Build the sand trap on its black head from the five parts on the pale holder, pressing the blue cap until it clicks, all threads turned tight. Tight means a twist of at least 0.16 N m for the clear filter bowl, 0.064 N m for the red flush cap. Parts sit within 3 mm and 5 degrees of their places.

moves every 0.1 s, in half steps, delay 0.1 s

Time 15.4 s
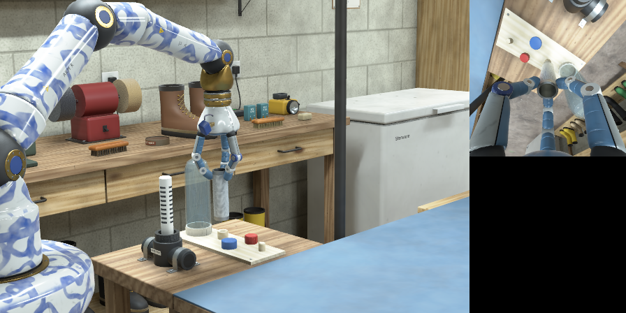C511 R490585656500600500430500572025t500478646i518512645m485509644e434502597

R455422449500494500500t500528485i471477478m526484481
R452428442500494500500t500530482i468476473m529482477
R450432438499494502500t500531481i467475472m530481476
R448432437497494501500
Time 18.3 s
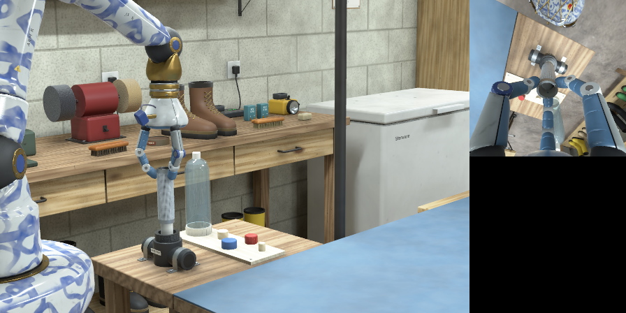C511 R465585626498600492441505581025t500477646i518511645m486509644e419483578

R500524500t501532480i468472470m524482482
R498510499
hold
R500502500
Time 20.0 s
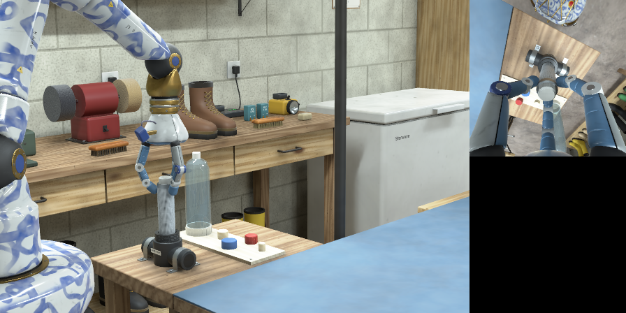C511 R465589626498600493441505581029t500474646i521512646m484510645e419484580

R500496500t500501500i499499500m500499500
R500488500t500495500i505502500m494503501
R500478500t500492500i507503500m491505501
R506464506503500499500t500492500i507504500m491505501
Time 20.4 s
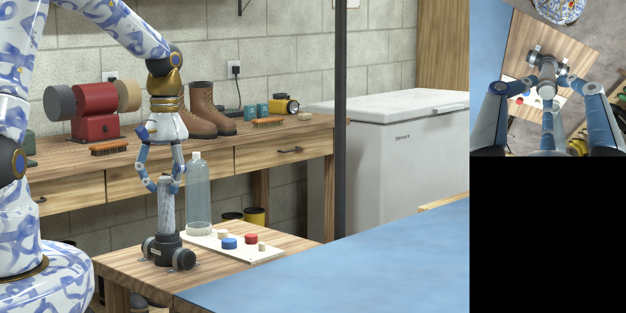C511 R465587626498600493441505581038t500470646i524514646m480512645e419483579

R511458517503498499500t500498500i504502501m493504501
R522478532503496499500
R533506544503496499500
R547532553503496499500
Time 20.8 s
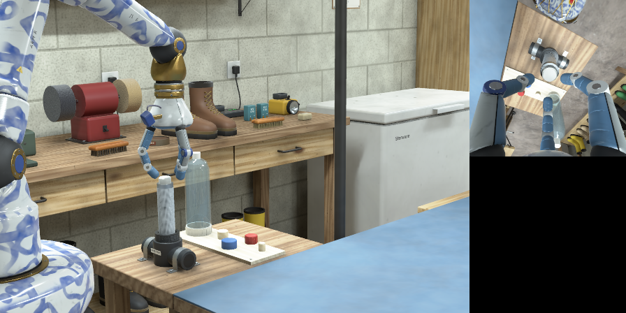C511 R468582631498600495439503580048t500468646i528516647m473516646e420484579

R557550552504496498500e535550564
R569560541504496498500
R576562526504496498500
R576568512506496499500
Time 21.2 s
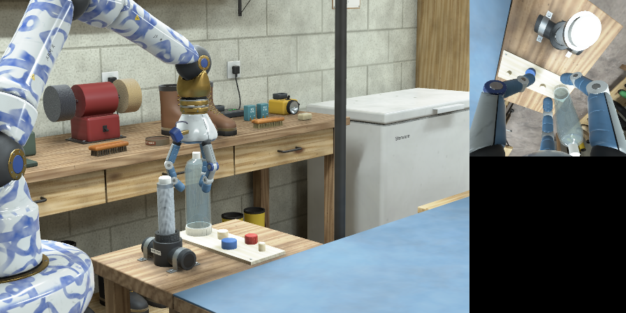C511 R483595641499600496437502578048t500468646i528516647m473516646e430497593

R572572504506496499500
R553574499504496498500
R532568499505498496500
R513552499
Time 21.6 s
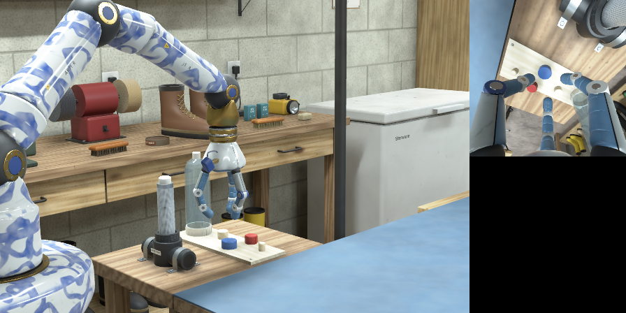C511 R495610642499600499435501576048t500468646i528516647m473516646e440507598

R504534498
R501516498503498499500
hold
R500500500500500500500
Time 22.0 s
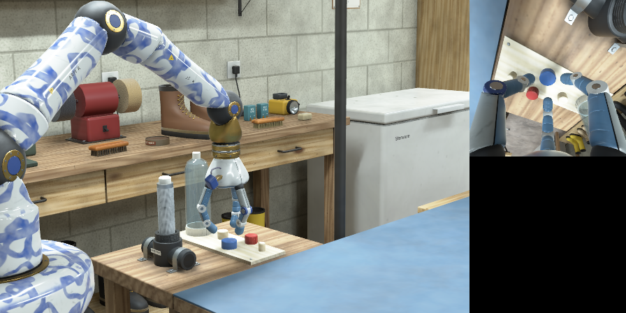C511 R495615642500600500434500575048t500468646i528516647m473516646e442508599

hold
hold
hold
R498506499
R498514499t500502500i497499500m502499500
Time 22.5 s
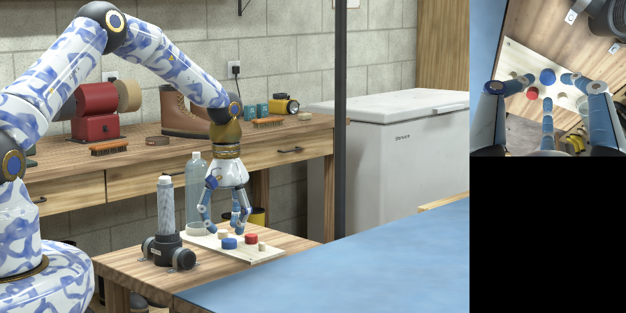C511 R495615642500600500435500576048t500468646i528516647m473516646e442508599

R500526500t500503499i494497498m505497499e501514510
R501534498t500512496i483491493m516491494e503518514
R500530500t500502500i496498499m503498499
R500520500t500508498i490494496m510494496
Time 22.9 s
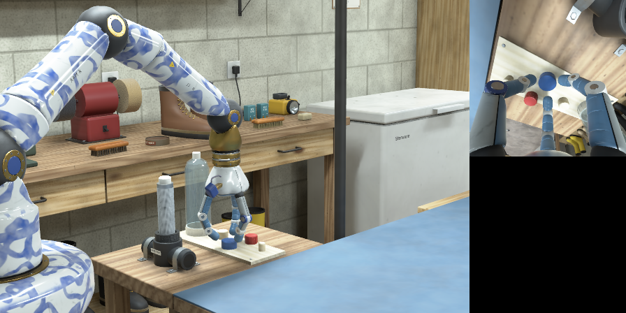C511 R495621642500600500435500576029t500475644i518511643m482511644e443512601

R500512500t500508498i491495497m509495497
Rt500504499i496498500m504498499
Rt500501500i500501502m499501501
R501512498
Rt500501500m500500501
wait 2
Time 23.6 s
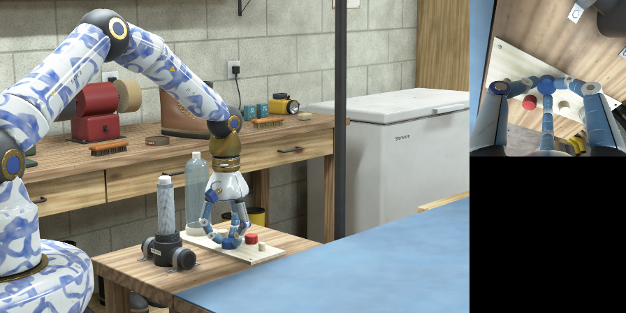C511 R495622642500600500435500576028t500475645i517510643m481511644e443512601

R500500500m502499500
R500486500
R500462500500498500500i500500501
R498436499500496500500t500503500i498498500m503498500
R495414497500496500500t500504499i496497499m503498499
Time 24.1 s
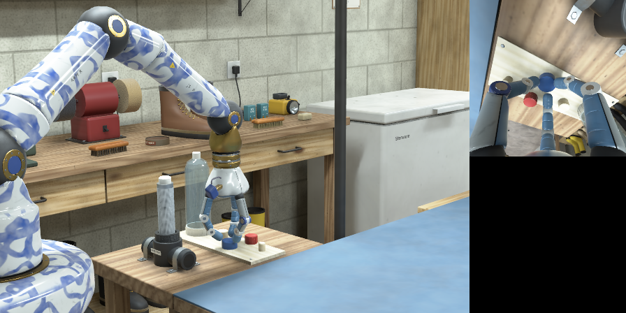C511 R495618642500600500434500575027t500476645i517510644m483510644e442510600

R490406493500494500500t500498502i503501503m497502503
R477406485500494500500t500501502i501501503m499501503
R464410478500494500500e457446464
R469440482t500507497i491495496m509495496e466464475
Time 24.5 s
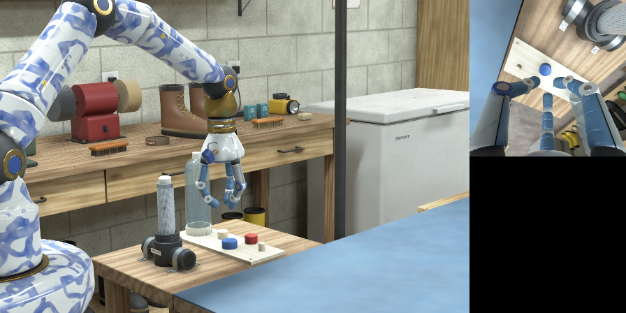C511 R491596640500600501431500572026t500478647i518510647m482510647e434496591

Rt500519490i476486485m524486485
Rt500500501i501501500m499500500
hold
Rt500491505
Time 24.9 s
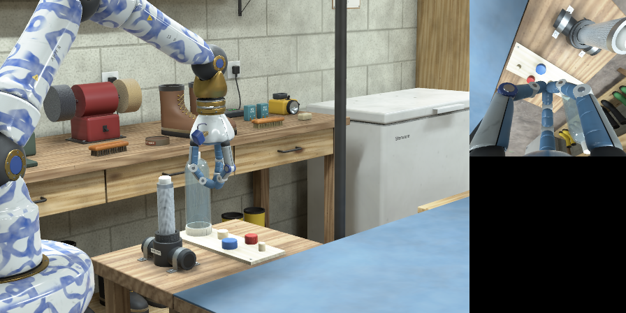C511 R489591638500600501430500571000t500489642i506503641m493503641e432494590

R500502500t500495501i507504503m493505503
R503512502t500492500i509505501m491505501
R508524503t500488500i512506501m489507501
R514548507
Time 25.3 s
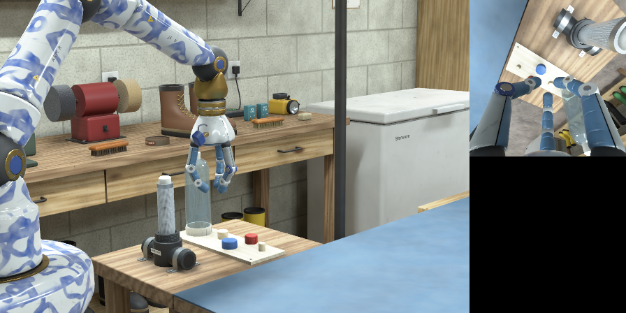C511 R489593639500600500430500571031t500476647i520512647m480511647e434496591

R521570512500498500500i506503500
R523580513
R521578512500498500500
R518558509
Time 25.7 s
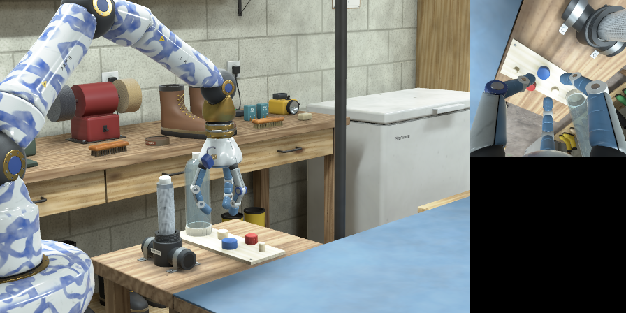C511 R493608641500600500429500571047t500468647i528516647m473516647e440505597

R510536507
R503516502
hold
hold
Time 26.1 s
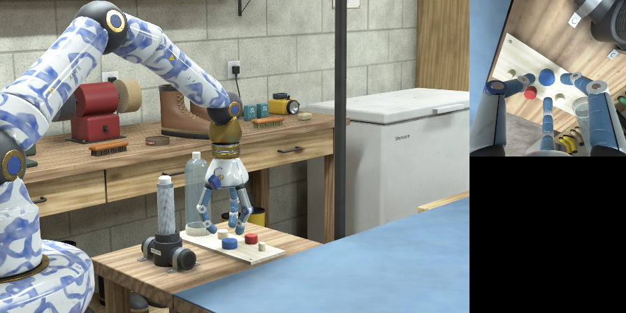C511 R495615642500600500429500570047t500468647i528516647m473516647e442508599

hold
R500500500
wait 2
R501506498
R503516499t500502500i498499500m502499500
R502528501t500505499i494497499m507496498
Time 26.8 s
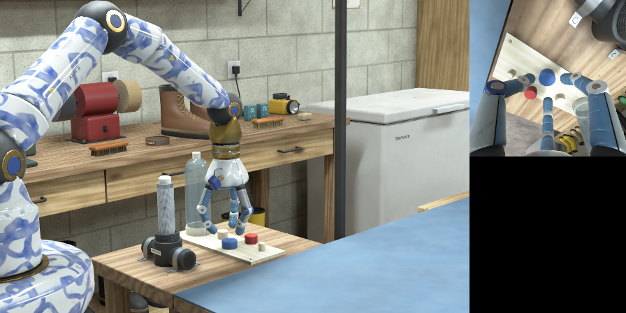C511 R495615642500600500429500570047t500468647i528516647m473516647e442508599

R502534501t500502500i498499500m501499500
R500530500e499516512
R500520500t500502500i498499500m501499500
R500510500t500505500i496498500m504497500
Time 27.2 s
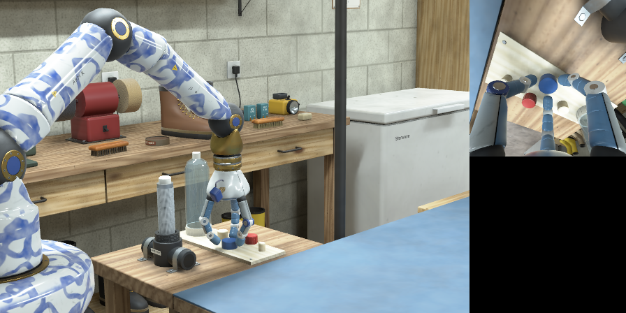C511 R496622642500600500429500570041t500471647i525514646m475514647e444512601

R500504500
Rt500505500i496498500m504498500
Rt500505500i496498500m505498500
Rt500501500i499500500m501500500
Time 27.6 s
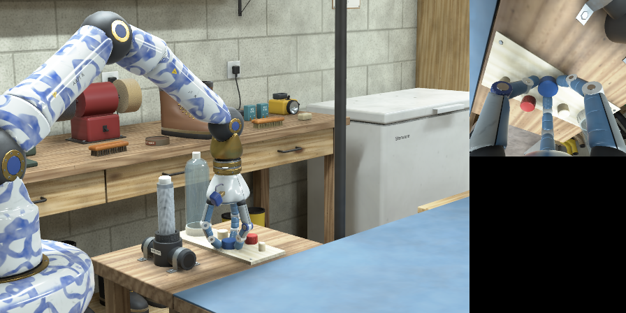C511 R496623642500600500429500570032t500476647i521512647m480512647e444513601

Rt500512494i485491492m515491492
Rt500523487i471483481m528483480
Rt500526485i468481477m531482477
Rt500520490i473484483m525485484
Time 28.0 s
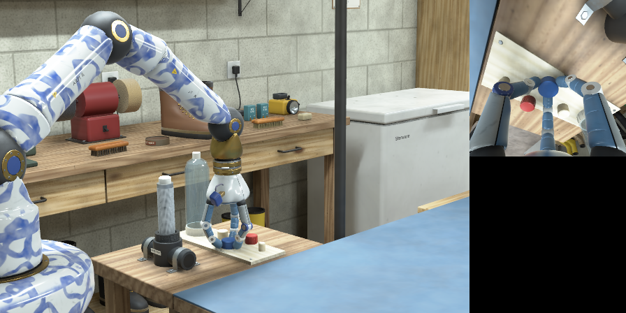C511 R496623642500600500429500570027t500479646i520511646m482510645e444513601

hold
R500498500
R500490500
R500476500500498500500
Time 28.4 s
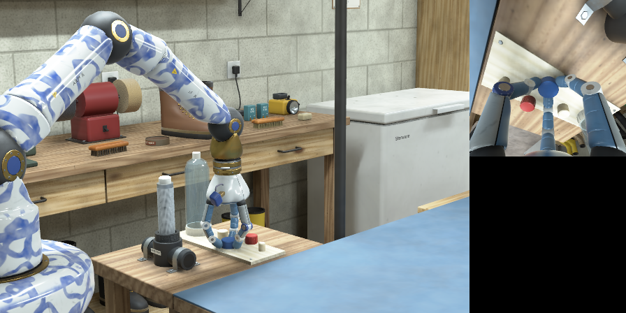C511 R496623642500600500429500570027t500479645i520511645m483511645e443513601

R501454498
R501432498500496500500
R498414499500494500500
R496404499500494500500t500522488i470485481m526483482
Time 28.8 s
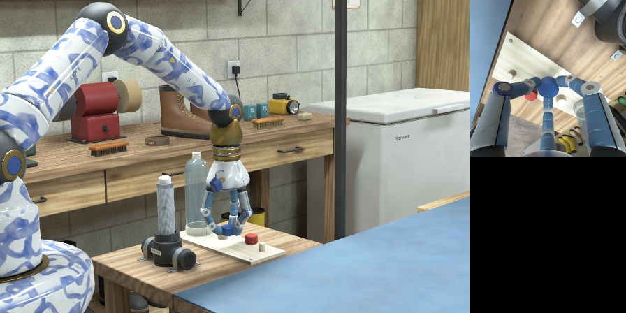C511 R496614642500600500428500569027t500479645i520511645m483511645e442508598

R489400495500494500500t500525486i467483477m529481479
R479400488499494502500t500527484i464481474m532480476
R462410477497494501500t500528483i464480472m533479474e458450465
R446422469497494501500
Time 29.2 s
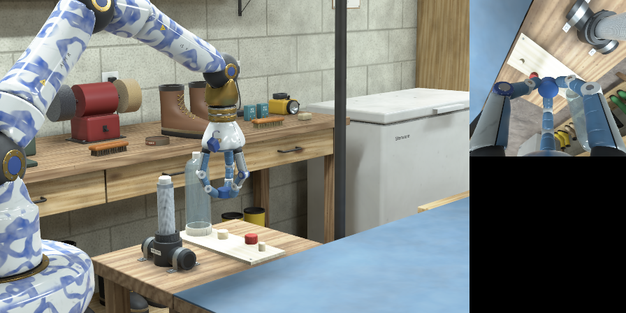C511 R492590640500600501424500565026t500480645i519511645m483510645e434495589

R431436464499494502500
R425446457499494502500
R423454456499494502500
R424462459499494502500
